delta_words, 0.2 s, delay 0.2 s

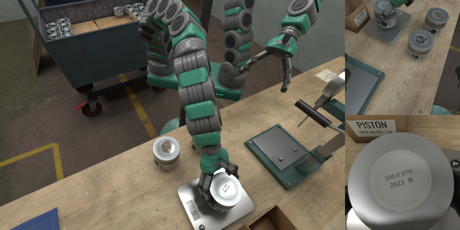R 166 577 173, 31 80 -51, -85 0 -52, 91, tips 0 -56 146, 12 53 147, -12 53 147. L 318 389 487, -47 64 -60, -78 0 62, 126, tips 0 75 145, 12 -74 147, -12 -74 147. Camera 665, 1 77 63, 100 -2 0

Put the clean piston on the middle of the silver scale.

R down 9 tipaway 0 close 15t500527499i500477499m500476499 L right 0
